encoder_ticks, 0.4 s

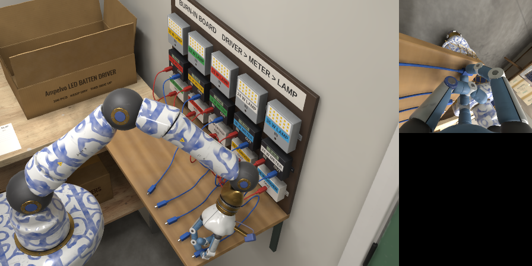R joints 14 44 -28 86 2 76 140, 394 -285 13, -45 -1 -89, -89 -1 45, 18, tips 0 28 100, 12 2 143, -11 3 143. Torso joints 526. Base. Camera 25 -831 1053, 40 61 -68, 85 -53 2
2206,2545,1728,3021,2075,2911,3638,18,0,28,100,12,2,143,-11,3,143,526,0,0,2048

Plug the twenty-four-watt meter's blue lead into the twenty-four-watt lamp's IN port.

2208,2529,1730,3022,2070,2919,3616,3,0,28,100,-2,0,136,4,3,136,526,0,0,2048
